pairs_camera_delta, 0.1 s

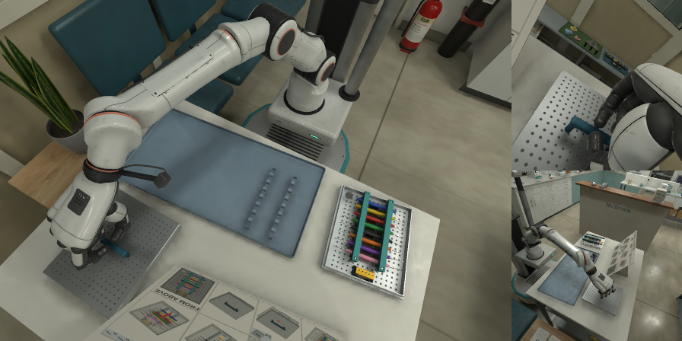R -326 167 597, -10 56 82, -52 67 -53, 0, tips 25 53 154, 26 83 156, 9 62 98, -14 57 88, -30 56 79. Base. Camera 682, 4 -47 -88

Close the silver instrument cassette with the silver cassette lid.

position x=+13 y=-33 z=-4 rotation rx=+0.0 ry=-0.1 rz=+0.0 thumb thumb_x=+1 thumb_y=+7 thumb_z=-3 index index_x=+1 index_y=-6 index_z=-3 middle middle_x=+0 middle_y=+0 middle_z=-4 ring ring_x=+0 ring_y=+1 ring_z=-4 little little_x=+0 little_y=+1 little_z=-3 | base forward=+0 left=+0 turn_left=+0.0
